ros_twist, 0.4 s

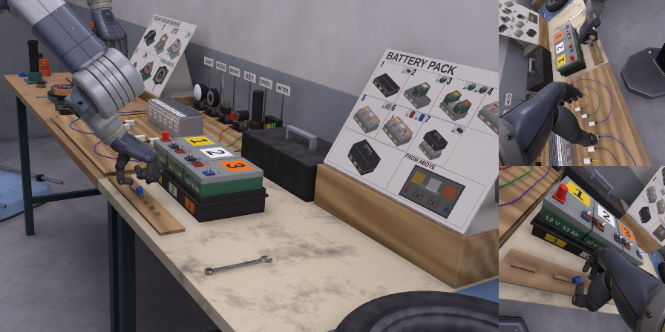R 376 -127 31, 0 0 -100, 97 -26 0, 15, tips 17 26 107, 17 68 108, 6 44 74, -10 40 66, -21 39 60. L 420 270 251, -7 25 -97, -25 93 26, 85, tips 15 3 124, 21 -97 125, 4 -97 125, -12 -98 122, -27 -94 107. Base. Camera -91 -1344 534, 50 80 -32, 86 -51 6

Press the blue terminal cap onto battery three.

right_twist: {linear: {x: -0.001, y: 0.000, z: -0.045}, angular: {x: 0.00, y: 0.01, z: -0.02}}
right_gripper: {position: 0.015}
right_thumb: {thumb_x: 0.000, thumb_y: 0.000, thumb_z: 0.000}
right_index: {index_x: 0.000, index_y: 0.000, index_z: 0.000}
right_middle: {middle_x: 0.000, middle_y: 0.000, middle_z: 0.000}
right_ring: {ring_x: 0.000, ring_y: 0.000, ring_z: 0.000}
right_little: {little_x: 0.000, little_y: 0.000, little_z: 0.000}
left_twist: {linear: {x: 0.000, y: 0.000, z: 0.000}, angular: {x: 0.00, y: 0.00, z: 0.00}}
left_gripper: {position: 0.085}
left_thumb: {thumb_x: 0.000, thumb_y: 0.000, thumb_z: 0.000}
left_index: {index_x: 0.000, index_y: 0.000, index_z: 0.000}
left_middle: {middle_x: 0.000, middle_y: 0.000, middle_z: 0.000}
left_ring: {ring_x: 0.000, ring_y: 0.000, ring_z: 0.000}
left_little: {little_x: 0.000, little_y: 0.000, little_z: 0.000}
cmd_vel: {linear: {x: 0.000, y: 0.000}, angular: {z: 0.000}}
